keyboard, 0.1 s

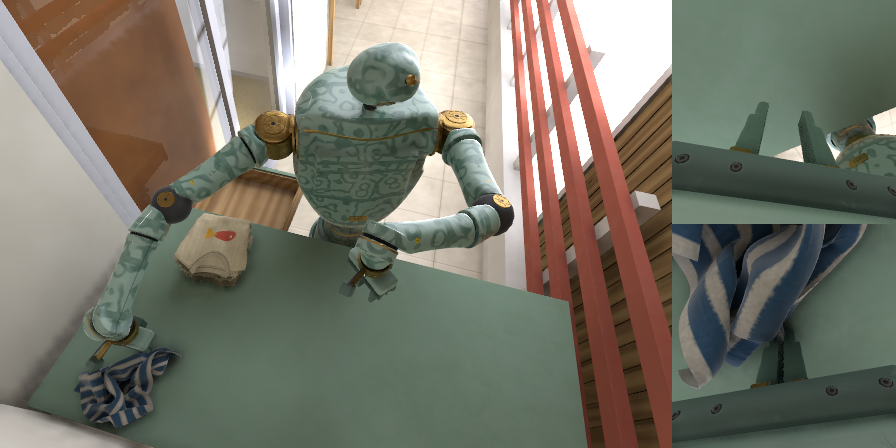R -464 999 278, 0 100 0, -97 0 25, 3. L 111 760 351, 0 100 0, -56 0 83, 36. Base. Camera 1811, 4 82 57, 100 -5 0

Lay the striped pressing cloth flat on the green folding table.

R> a1 r4 w1 k1 e1 x1
